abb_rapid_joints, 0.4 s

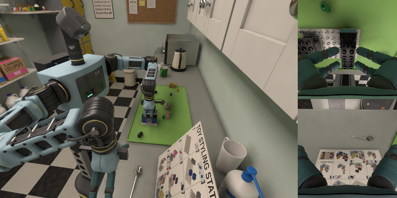R joints 100 67 -81 97 96 -108 -73, 466 -352 223, 0 0 -100, -25 97 0, 112, tips 19 -95 113, 19 94 113, -19 94 113, -19 -94 113. L joints 82 43 -89 119 -98 88 2, 394 115 52, 0 0 -100, 28 -96 0, 32, tips 19 24 109, 19 -24 109, -19 -24 109, -19 24 109. Torso joints 729. Base. Camera 646 -520 636, -31 77 -55, 93 37 0
T_ROB_R: MoveAbsJ [100.4,66.6,-80.6,96.5,96.4,-108.0,-73.5], vmax, fine, tool0;
T_ROB_R: g_MoveTo 111.7;
T_ROB_R: Set_thumb [18.6,-94.6,112.6];
T_ROB_R: Set_index [18.6,94.2,113.3];
T_ROB_R: Set_middle [-18.6,94.2,113.3];
T_ROB_R: Set_ring [-18.6,-94.2,113.3];
T_ROB_L: MoveAbsJ [81.7,43.2,-89.4,118.6,-98.0,88.3,1.6], vmax, fine, tool0;
T_ROB_L: g_MoveTo 31.9;
T_ROB_L: Set_thumb [18.6,24.5,108.7];
T_ROB_L: Set_index [18.6,-23.6,108.9];
T_ROB_L: Set_middle [-18.6,-23.6,108.5];
T_ROB_L: Set_ring [-18.6,23.6,108.8];
Set_torso [728.9];
Set_base [0.0,0.0,0.0];

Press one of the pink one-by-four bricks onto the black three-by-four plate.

T_ROB_R: MoveAbsJ [100.3,66.6,-80.6,96.5,96.4,-108.0,-73.5], vmax, fine, tool0;
T_ROB_R: Set_index [18.6,94.5,113.1];
T_ROB_R: Set_middle [-18.6,94.5,113.1];
T_ROB_R: Set_ring [-18.6,-94.5,113.1];
T_ROB_L: MoveAbsJ [84.7,43.2,-86.3,119.2,-93.5,91.9,1.9], vmax, fine, tool0;
T_ROB_L: g_MoveTo 34.8;
T_ROB_L: Set_thumb [18.6,25.0,109.8];
T_ROB_L: Set_index [18.6,-24.6,109.3];
T_ROB_L: Set_middle [-18.6,-24.7,109.0];
T_ROB_L: Set_ring [-18.6,24.8,109.3];
